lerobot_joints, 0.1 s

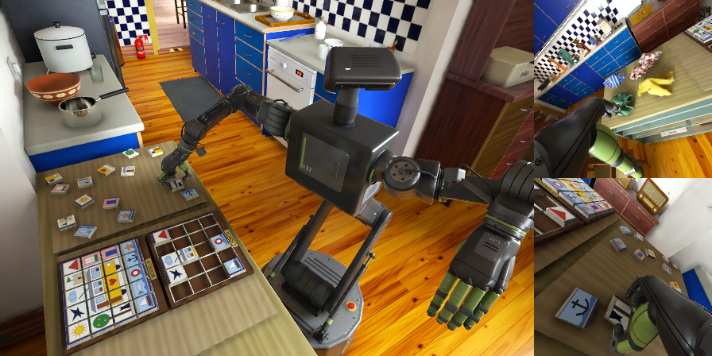R joints 111 113 -119 128 55 -58 41, 328 -469 26, -1 1 -100, 95 -30 -1, 32, tips 15 15 108, 15 79 110, 6 44 74, -10 41 66, -22 39 59. L joints 52 108 -15 115 106 -83 19, 325 430 311, 0 0 -100, -100 0 0, 96, tips 15 12 123, 21 -106 124, 4 -106 125, -13 -107 122, -28 -104 102. Torso joints 330. Base. Camera 797 399 813, -59 -52 -62, -68 73 4
{"right_j1.pos": 111.1, "right_j2.pos": 113.5, "right_j3.pos": -119.1, "right_j4.pos": 127.6, "right_j5.pos": 54.6, "right_j6.pos": -58.2, "right_j7.pos": 41.4, "right_grip.pos": 33, "right_thumb_x.pos": 15.4, "right_thumb_y.pos": 14.5, "right_thumb_z.pos": 108.4, "right_index_x.pos": 15.4, "right_index_y.pos": 79.5, "right_index_z.pos": 110.0, "right_middle_x.pos": 6.5, "right_middle_y.pos": 43.7, "right_middle_z.pos": 74.2, "right_ring_x.pos": -9.7, "right_ring_y.pos": 40.6, "right_ring_z.pos": 66.0, "right_little_x.pos": -21.5, "right_little_y.pos": 39.4, "right_little_z.pos": 59.3, "left_j1.pos": 51.6, "left_j2.pos": 108.3, "left_j3.pos": -15.2, "left_j4.pos": 114.8, "left_j5.pos": 106.2, "left_j6.pos": -82.8, "left_j7.pos": 19.1, "left_grip.pos": 100, "left_thumb_x.pos": 15.0, "left_thumb_y.pos": 12.0, "left_thumb_z.pos": 123.1, "left_index_x.pos": 21.1, "left_index_y.pos": -105.6, "left_index_z.pos": 124.2, "left_middle_x.pos": 4.0, "left_middle_y.pos": -106.2, "left_middle_z.pos": 125.3, "left_ring_x.pos": -12.6, "left_ring_y.pos": -106.9, "left_ring_z.pos": 121.5, "left_little_x.pos": -28.2, "left_little_y.pos": -104.3, "left_little_z.pos": 102.2, "t1.pos": 330.0, "forward.pos": 0.0, "left.pos": 0.0, "turn_left.pos": 0.0}

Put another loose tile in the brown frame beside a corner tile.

{"right_j1.pos": 111.1, "right_j2.pos": 113.0, "right_j3.pos": -119.3, "right_j4.pos": 127.5, "right_j5.pos": 54.4, "right_j6.pos": -58.2, "right_j7.pos": 41.8, "right_grip.pos": 34, "right_thumb_x.pos": 15.3, "right_thumb_y.pos": 14.5, "right_thumb_z.pos": 108.4, "right_index_x.pos": 15.4, "right_index_y.pos": 79.3, "right_index_z.pos": 110.0, "right_middle_x.pos": 6.5, "right_middle_y.pos": 43.7, "right_middle_z.pos": 74.3, "right_ring_x.pos": -9.7, "right_ring_y.pos": 40.8, "right_ring_z.pos": 66.0, "right_little_x.pos": -20.8, "right_little_y.pos": 39.5, "right_little_z.pos": 59.5, "left_j1.pos": 51.6, "left_j2.pos": 108.3, "left_j3.pos": -15.2, "left_j4.pos": 114.8, "left_j5.pos": 106.2, "left_j6.pos": -82.8, "left_j7.pos": 19.1, "left_grip.pos": 100, "left_thumb_x.pos": 15.0, "left_thumb_y.pos": 12.0, "left_thumb_z.pos": 123.1, "left_index_x.pos": 21.1, "left_index_y.pos": -105.6, "left_index_z.pos": 124.2, "left_middle_x.pos": 4.0, "left_middle_y.pos": -106.2, "left_middle_z.pos": 125.3, "left_ring_x.pos": -12.6, "left_ring_y.pos": -106.9, "left_ring_z.pos": 121.5, "left_little_x.pos": -28.2, "left_little_y.pos": -104.3, "left_little_z.pos": 102.2, "t1.pos": 330.0, "forward.pos": 0.0, "left.pos": 0.0, "turn_left.pos": 0.0}
